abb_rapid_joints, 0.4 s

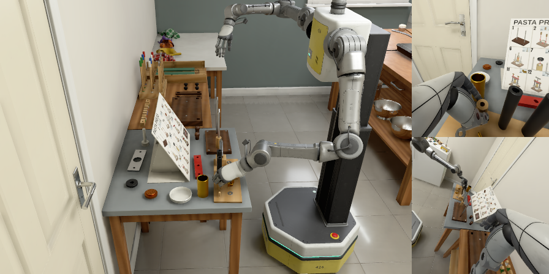R joints 11 88 -6 119 109 -62 -32, 503 -419 374, 0 0 -100, 50 87 0, 104, tips 9 -10 133, 25 112 135, 6 113 135, -11 113 131. L joints -2 33 -13 97 23 -38 60, 589 379 62, 29 -50 -82, -87 -50 0, 13, tips 15 -30 134, 17 -70 135, 7 -47 80, -11 -43 71. Torso joints 854. Base. Camera 684 1612 1007, -3 -86 -51, -100 3 0
T_ROB_R: MoveAbsJ [11.2,87.8,-6.4,118.8,109.0,-62.1,-31.6], vmax, fine, tool0;
T_ROB_R: g_MoveTo 103.7;
T_ROB_R: Set_thumb [8.7,-10.1,133.0];
T_ROB_R: Set_index [24.9,112.3,134.9];
T_ROB_R: Set_middle [6.5,112.7,135.3];
T_ROB_R: Set_ring [-11.4,113.2,131.3];
T_ROB_L: MoveAbsJ [-1.7,32.6,-13.0,96.6,23.1,-38.3,60.2], vmax, fine, tool0;
T_ROB_L: g_MoveTo 12.8;
T_ROB_L: Set_thumb [15.1,-29.7,134.2];
T_ROB_L: Set_index [16.7,-70.4,135.2];
T_ROB_L: Set_middle [7.0,-47.0,79.6];
T_ROB_L: Set_ring [-10.6,-43.5,70.9];
Set_torso [853.8];
Set_base [0.0,0.0,0.0];

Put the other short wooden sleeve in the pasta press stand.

T_ROB_R: MoveAbsJ [11.2,87.8,-6.3,118.8,109.0,-62.1,-31.6], vmax, fine, tool0;
T_ROB_R: Set_thumb [8.8,-9.9,133.1];
T_ROB_R: Set_index [24.9,112.2,134.9];
T_ROB_R: Set_middle [6.5,112.7,135.4];
T_ROB_R: Set_ring [-11.4,113.0,131.4];
T_ROB_L: MoveAbsJ [-1.9,33.7,-12.3,99.8,23.4,-41.0,61.2], vmax, fine, tool0;
T_ROB_L: g_MoveTo 0.0;
T_ROB_L: Set_thumb [16.3,-44.8,129.9];
T_ROB_L: Set_index [18.9,-56.2,131.2];
T_ROB_L: Set_middle [7.1,-47.1,73.5];
T_ROB_L: Set_ring [-10.6,-43.5,65.5];
Set_base [-0.1,0.0,0.0];
